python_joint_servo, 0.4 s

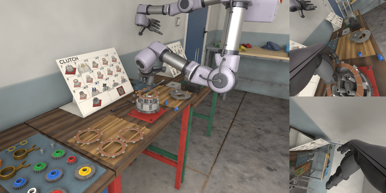R joints 71 -4 17 104 97 -152, 643 -365 338, -59 -67 -45, 68 -71 16, 96, tips 15 -12 123, 26 105 124, 5 106 125, -16 106 122, -40 102 103. L joints -9 10 118 45 -84 -52, 376 199 111, 2 -8 -100, -48 88 -8, 0, tips 15 -35 109, 22 -56 110, 5 -45 63, -12 -43 56, -28 -40 51. Torso joints 599. Base. Camera -110 1019 492, 49 -77 -40, -84 -54 2
right.servo_j([1.247, -0.068, 0.295, 1.816, 1.686, -2.654])
right.gripper.move(0.096)
right.move_thumb(0.015, -0.012, 0.123)
right.move_index(0.026, 0.105, 0.124)
right.move_middle(0.005, 0.106, 0.125)
right.move_ring(-0.016, 0.106, 0.122)
right.move_little(-0.040, 0.102, 0.103)
left.servo_j([-0.154, 0.175, 2.052, 0.783, -1.473, -0.911])
left.gripper.move(0.000)
left.move_thumb(0.015, -0.035, 0.109)
left.move_index(0.022, -0.056, 0.110)
left.move_middle(0.005, -0.045, 0.063)
left.move_ring(-0.012, -0.043, 0.056)
left.move_little(-0.028, -0.040, 0.051)
torso.move(0.599)
base.move(0.000, 0.000, 0.000)

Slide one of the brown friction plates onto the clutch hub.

right.servo_j([1.247, -0.067, 0.296, 1.816, 1.686, -2.655])
left.servo_j([-0.146, 0.161, 2.025, 0.769, -1.480, -0.933])
left.move_thumb(0.018, -0.046, 0.104)
left.move_index(0.021, -0.047, 0.104)
left.move_little(-0.028, -0.040, 0.050)
